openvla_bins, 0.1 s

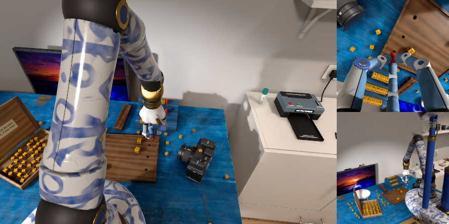R -60 83 805, -4 74 67, -100 -8 3, 8, tips 0 -12 146, 11 6 146, -10 6 146. Base. Camera 731, 3 -73 -68

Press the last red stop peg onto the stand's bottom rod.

133 114 143 128 128 128 0 128 128 128 128 128 128 128 128 128 128 128 128
